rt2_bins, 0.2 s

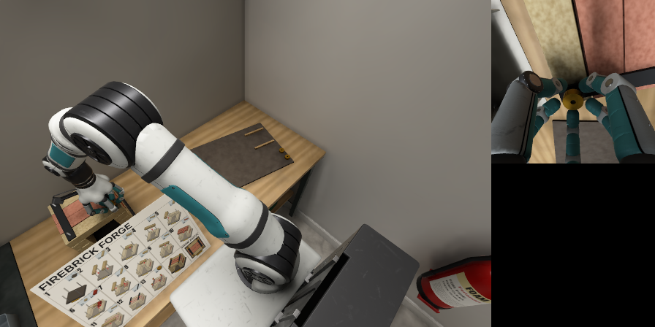R 598 222 180, 0 0 -100, 37 -93 0, 35, tips 0 -26 146, 24 -8 147, 15 21 147, -15 20 146, -25 -8 147. Base. Camera -4 136 899, 43 -43 -79, -70 -71 0

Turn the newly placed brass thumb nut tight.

0 128 129 128 128 128 207 197 128 128 128 128 128 128 128 128 128 128 128 128 128 128 128 128 128 128
